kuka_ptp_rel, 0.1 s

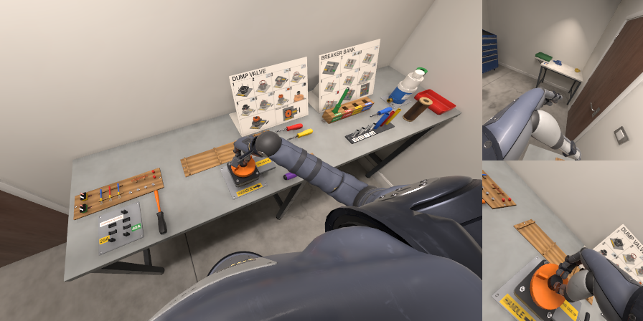R joints 10 35 -31 117 19 -72 28, 474 -181 1013, 0 -1 -100, 98 22 -1, 12, tips 15 33 125, 24 61 125, 7 61 126, -10 40 66, -21 39 60. L joints -1 139 22 138 -97 102 14, 399 404 1463, 74 40 -54, 48 -88 0, 96, tips 15 12 123, 21 -106 124, 4 -106 125, -13 -107 122, -28 -104 102. Torso joints 916. Base. Head -22 57. Camera 115 -26 1613, 50 -21 -84, -38 -92 0

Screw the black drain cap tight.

R: PTP_REL {A1 3.58, A2 3.13, A3 -2.53, A4 -2.94, A5 11.66, A6 3.52, A7 -12.87}
R: GRIP(12.4)
L: PTP_REL {A1 -0.03, A2 -0.09, A3 -0.13, A4 -0.06, A5 -0.15, A6 -0.05, A7 -0.07}
